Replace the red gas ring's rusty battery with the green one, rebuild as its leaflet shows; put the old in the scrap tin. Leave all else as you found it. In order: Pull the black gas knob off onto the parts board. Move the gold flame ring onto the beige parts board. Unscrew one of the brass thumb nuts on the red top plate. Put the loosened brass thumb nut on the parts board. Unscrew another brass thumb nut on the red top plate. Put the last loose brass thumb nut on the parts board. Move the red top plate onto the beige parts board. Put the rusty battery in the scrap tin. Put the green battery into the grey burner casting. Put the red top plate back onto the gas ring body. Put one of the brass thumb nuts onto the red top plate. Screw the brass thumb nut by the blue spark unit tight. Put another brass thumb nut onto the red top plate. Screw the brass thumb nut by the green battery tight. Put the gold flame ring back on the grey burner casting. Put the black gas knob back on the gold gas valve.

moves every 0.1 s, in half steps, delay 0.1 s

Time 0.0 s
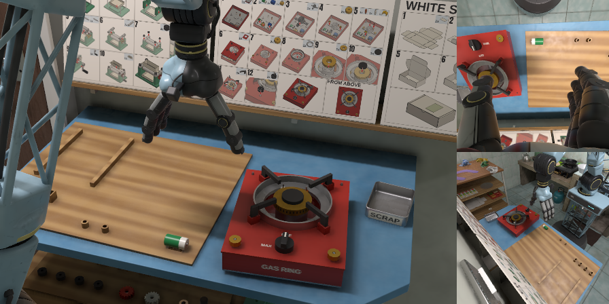C533 R483649498500600500407500537152t500408676i530590678m500590678r470590678e456522401

hold
Ri500503499r500503499
Ri500513494r500513494
Ri500520490r500520490
Ri500528482r500528482
Ri500522485r500522485
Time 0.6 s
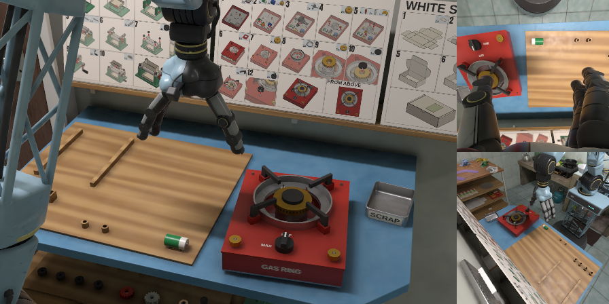C533 R483649498500600501407500537152t500408676i530605671m500590678r470605671e456522401

Ri500515489r500515489
Ri500507494r500507494
hold
hold
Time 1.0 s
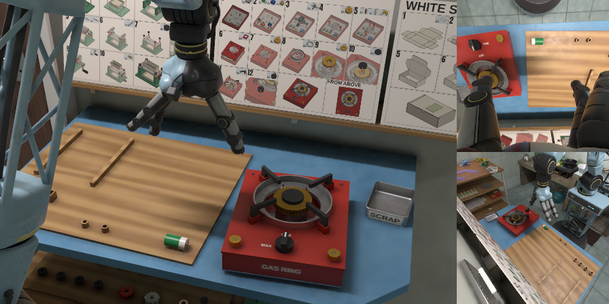C533 R483649498500600501407500537152t500407676i530623659m500590678r470623659e456522401

R509504493500498500500t500504500m500497500
R525512480500496500500t500507500m500493500
R551524462500492500500t500510500m500490500
R575536447500486500500t500511500m500490500
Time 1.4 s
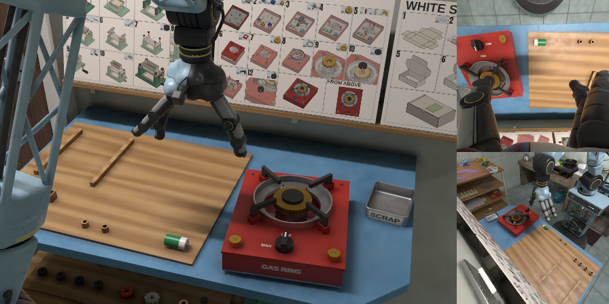C533 R487650496500600501406500535149t500413676i530621661m500585679r470621661e457522401

R593546432500484500500t500510499m500490499
R604552423500482500500t500508499m500489499
R610552420500480500500t500506499m500489499
R610554420500480500500t500506500m500490500
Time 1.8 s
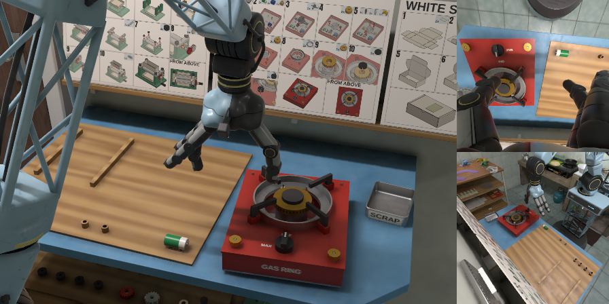C533 R506660482500600500403500524123t500424676i530621661m500571678r470621661e463523398

R603552425500482500500t500507500m500490500
R590550435500484498500t500508500m500489500
R560550455500490498500t500508500m500488500
R531552477t500509500m500488500
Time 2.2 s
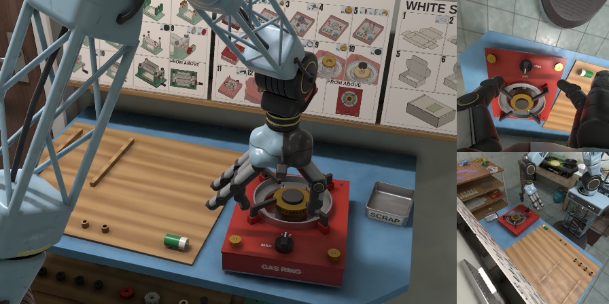C533 R527672467499600501401499511101t500432676i530620661m500557678r470620661e477528395

R509540493t500509500m500488501
Rt500509500m500488500
R498502500t500509500m500488500
Rt500509500m500495500
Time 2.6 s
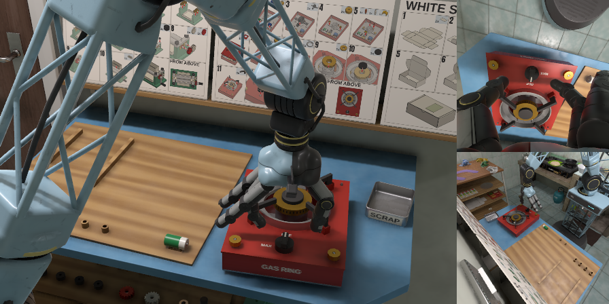C533 R528677466500600500401500511077t500442676i530620661m500542678r470620661e480529396

Rt500509500m500495500
Rt500509500
Rt500510500
Rt500511500
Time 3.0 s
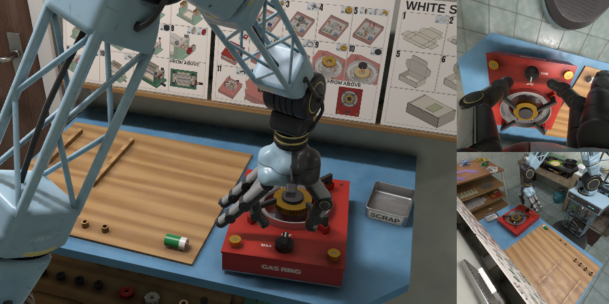C533 R528677466500600500401500511065t500450676i530620661m500538678r470620661e480529396

Rt500511498i500502498m500482496r500502498
Rt500501500i500504496m500499500r500504496
Rt500501500m500503501
Rt500501501m500509502
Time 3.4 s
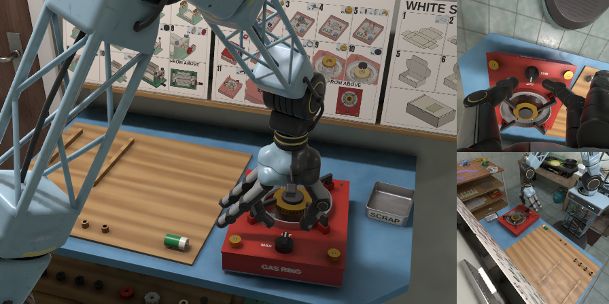C533 R528677466500600500401500511048t500459675i530620662m500531677r470620662e479529396

hold
R500504500
R500516500
R500530500
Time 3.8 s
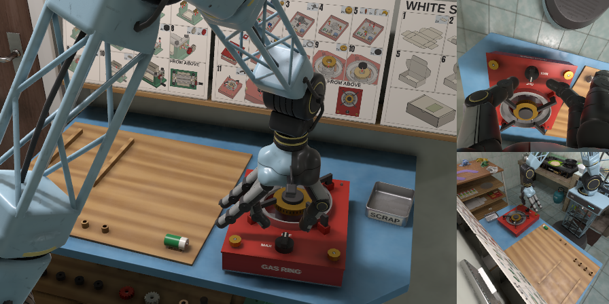C533 R528677466500600500401500511054t500460676i530620661m500537678r470620661e480529396

R502544500
R502550502
R500546502
R500534502t500503500m500498500
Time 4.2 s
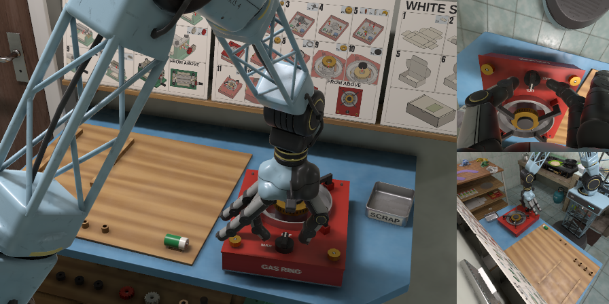C533 R528686466500600500401500511053t500461676i530620661m500537678r470620661e484533400

R500518500t500506500m500494500
R500506500500498500500t500509500m500491500
Rt500511500m500489500
Rt500504499i500504496m500495499r500504496
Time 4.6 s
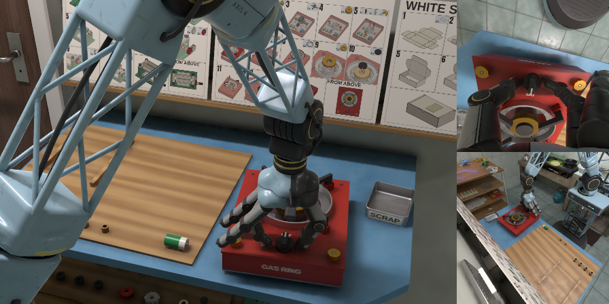C533 R528690466500600500400500510041t500466676i530620661m500531678r470620661e486535402

Rt500510497i500502499m500486496r500502499
Rt500515495i500498501m500478492r500498501
Rt500519494i500495504m500474490r500495504
Ri500492506r500492506
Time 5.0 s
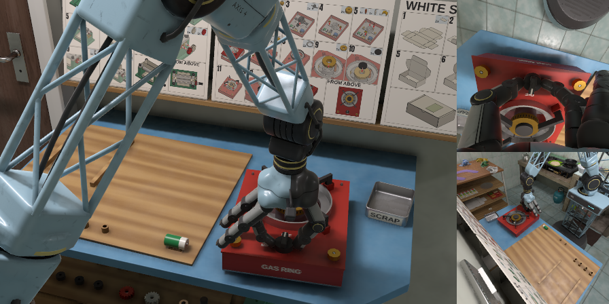C533 R528690466500600500400500510031t500471675i530618663m500525677r470618663e486535402

Rt500520494i500492506m500473490r500492506
Ri500492506r500492506
Ri500492505m500473489r500492505
R500488500
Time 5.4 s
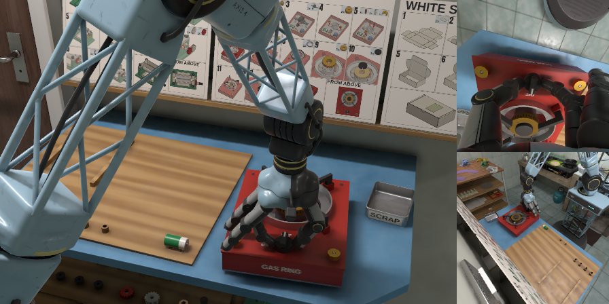C533 R528690466500600500400500510030t500472675i530610669m500526677r470610669e486535402

R500470500t500518494i500498501m500472489r500498501
R500452500i500497502r500497502
R500444498i500496502r500496502
R489448508
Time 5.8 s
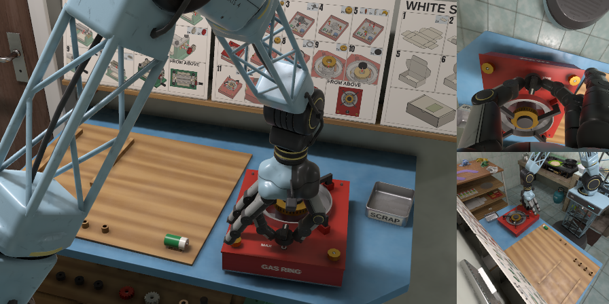C533 R528683466500600500400500510030t500472675i530605672m500526677r470605672e484532399

R473454522
R448472544i500497501r500497501
R426490563500500500500
R406504576i500497501r500497501
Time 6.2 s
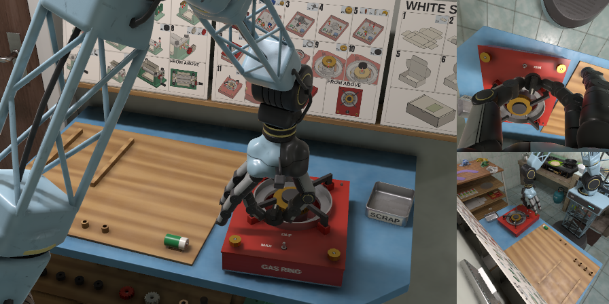C533 R521675472500600500400500510030t500472675i530599674m500526677r470599674e478529398

R397506583i500496501r500496502
R393506586
R393506586
R393510586
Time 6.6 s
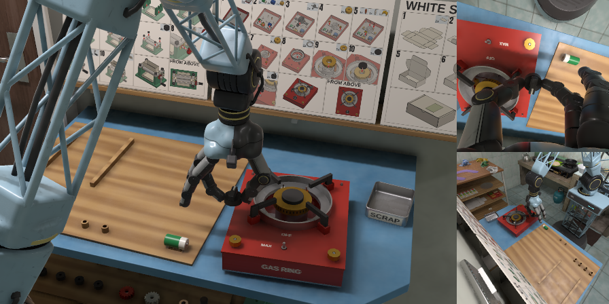C533 R500677489500600500401500510030t500472675i530595676m500526677r470595676e472530407

R393516586
R413546571
R444584544
R475602520
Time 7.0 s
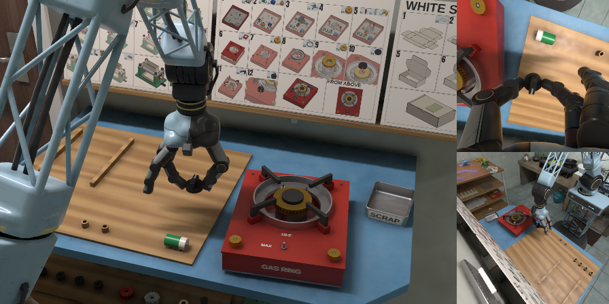C533 R481683504500600500401500510030t500472675i530595676m500526677r470595677e468534420

R493596505
R498572500
R502552498
R502530498
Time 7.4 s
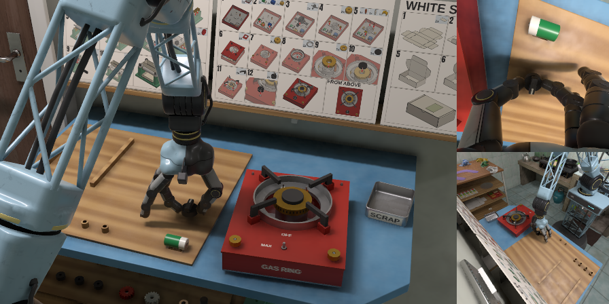C533 R479701506500600500401500510030t500472675i530595676m500526677r470595677e471542432

hold
hold
R500500500
R500500500
Rt500513496m500480493
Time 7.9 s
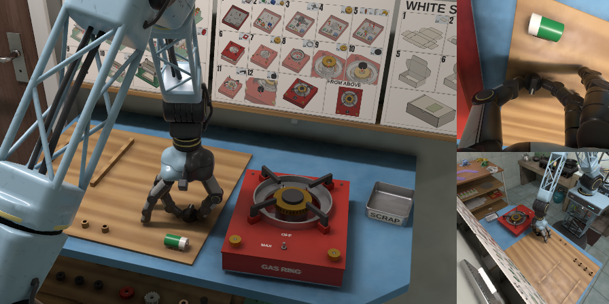C533 R479703506500600500400500510030t500472675i530595676m500526677r470595677e472544434

Rt500504499m500494499
Rt500499500m500501500
hold
R500496500t500499500
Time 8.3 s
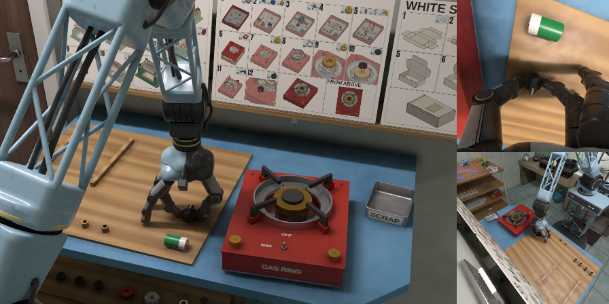C533 R479703506500600500400500510034t500471676i530595676m500528678r470595677e472544434

R500480500t500499500m500500499
R500456500t500496500i500502499m500502500r500502499
R500424500t500492500i500512494m500507500r500512493
R504402499t500496500i500516492m500503500r500516491
